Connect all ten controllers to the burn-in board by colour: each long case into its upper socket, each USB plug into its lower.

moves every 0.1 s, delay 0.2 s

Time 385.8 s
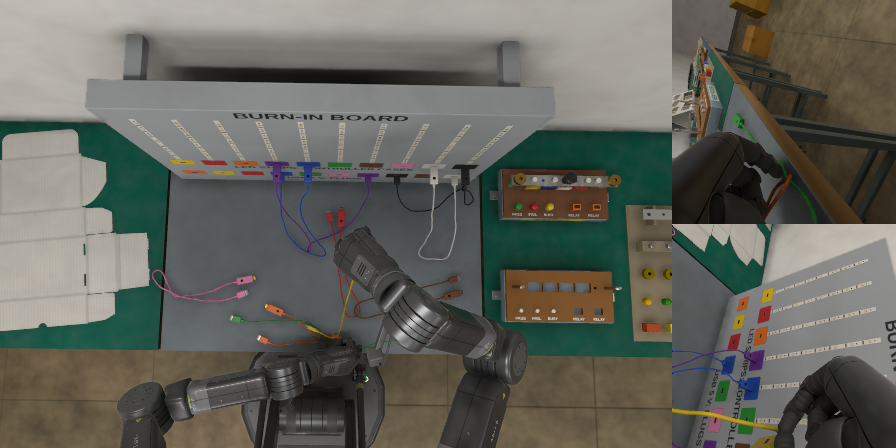C582 R517723265520589542410500543000t517541607i519551608m506545562r490543555l478542550e578735217 L509819212513586549403500526051t511497625i515406625m506457573r490459565l478461559e405778180

R504489506
R504488506
R504488506
R504489506
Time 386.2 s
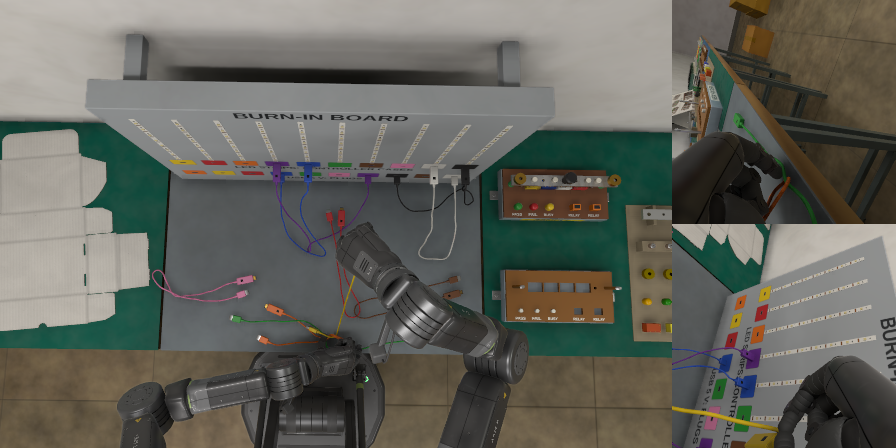C582 R518721267520589542410500543000t517541607i519551608m506545563r490543555l478542551e578733218 L509819212513586549403500526051t511497625i515407625m506457573r490459565l478461559e405778180

R504489505
R504488506t502510494
R504488506t502512492i502490493 Lt504501500
R504489506t502510493i502491494
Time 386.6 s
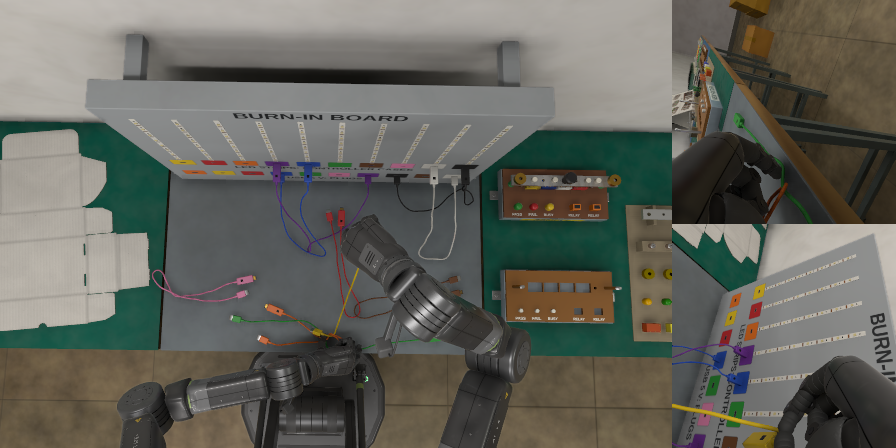C582 R520717269520589542410500543000t517541607i519551608m506545563r490543555l478542551e578730219 L509819212513586549403500526051t511497624i515407625m506457573r490459565l478461559e405778180

R504489505t502512492i502490493
R504489505t502514491i502488492 Li500501500
R504488506t503515490i503487491e504489501
R504488506t503517488i503485489e504488501
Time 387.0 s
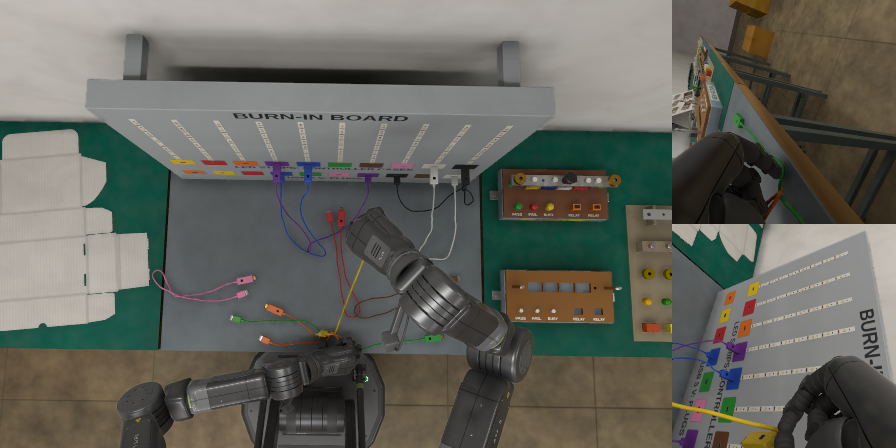C582 R522713272520589542410500543000t517541607i519551608m506546563r490543555l478542551e578727220 L509819212513586549403500526051t511497624i515407625m506457573r490459565l478461559e405778180

R504488506t503519487i503484488e506486500 Lt504500500
R504488506e506486500
R504488506
R504489505
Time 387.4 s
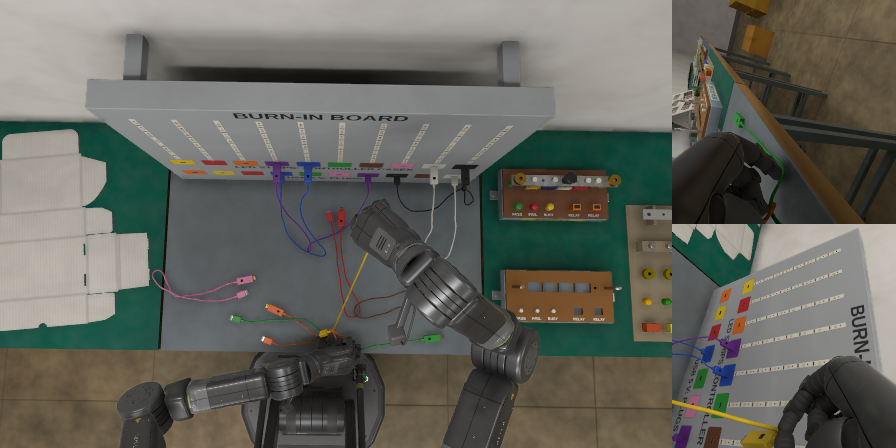C582 R524709274520589542410500543000t517541607i519551608m506546563r490543555l478542551e579723220 L509819212513586549403500526052t510499624i515408625m506457573r490459565l478461559e405778180

Li500501500
R500496500 Lt504499501
Rt502514490i502487491m500500499 Lt505503501i500497500m500500501r500501501l500500501
Rt502510494i502491495l500501499 Lt506508501i501492500
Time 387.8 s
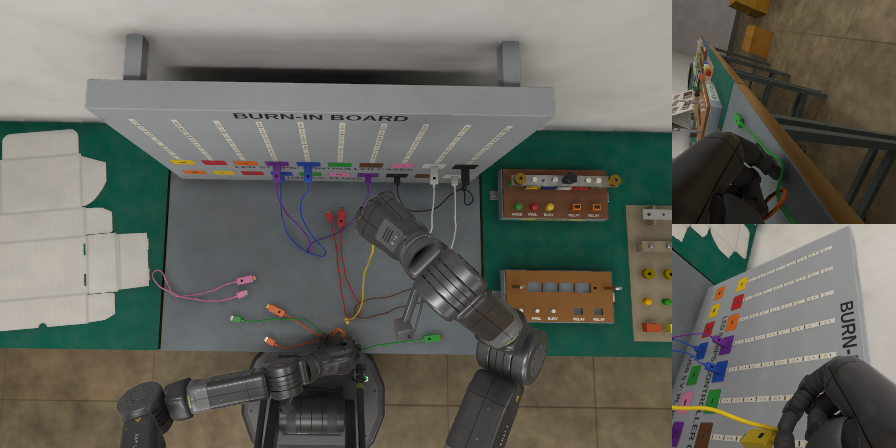C582 R526705277520588542410500543000t517542607i520551608m506546563r490543555l478542551e580719221 L509819212513586549403500526051t511499624i515408625m506457573r490459565l478461559e405778180

Rt501509494i501492495 Lt507509500
Lt507509499i500497500
Rl500500501 Lt508508498
R498499498t501510494m500500501 Lt509508498i500501500
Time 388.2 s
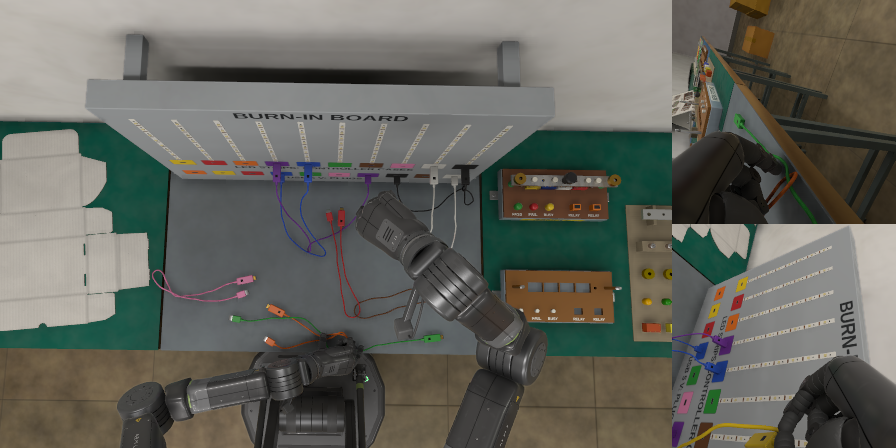C582 R526706277520589542410500543000t517541607i519551608m506546562r490543555l478542550e580719221 L510819212513586549403500526058t511501625i515401625m506457574r490460566l478461560e405778180

hold
Lt509506499
hold
hold
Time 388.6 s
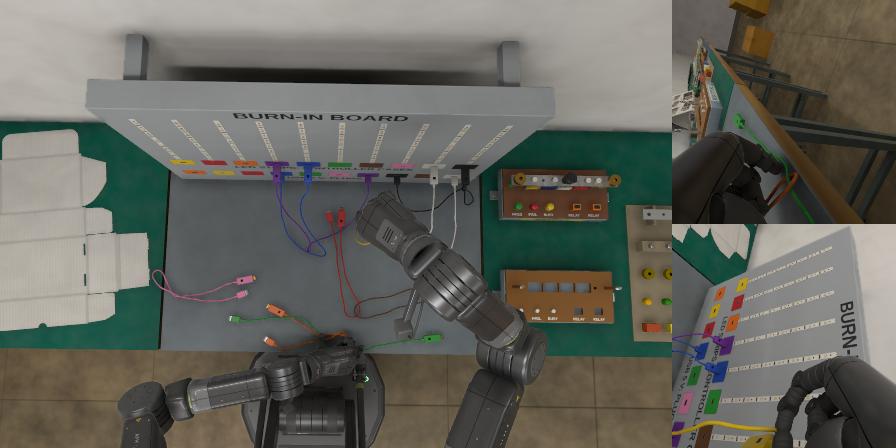C582 R526706276520589542410500543000t519541607i522551608m506546563r490543555l477543551e580719221 L510819212513586549403500526061t513505624i515401625m506457574r490460566l478461560e405778180

Lt509505499
hold
hold
Lt510505500
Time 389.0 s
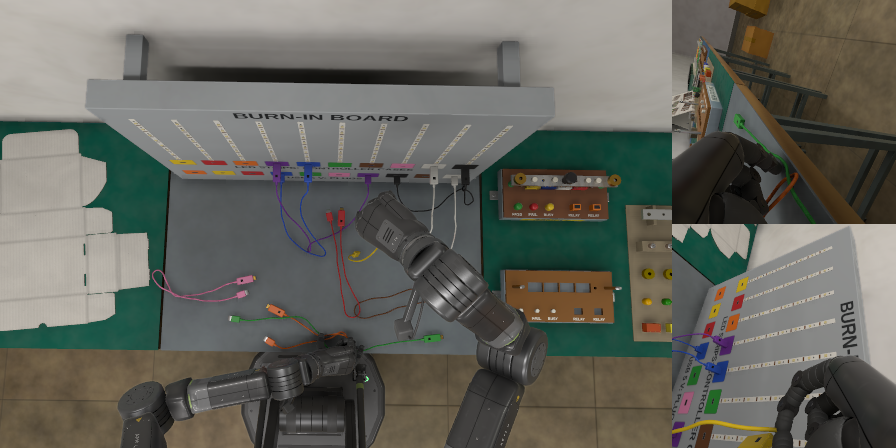C582 R526706276520589542410500543000t519541607i522551608m506546563r490543555l477543551e580719221 L510819212513586549403500526062t514506624i515401625m506457574r490460566l478461560e405778180

hold
hold
hold
hold
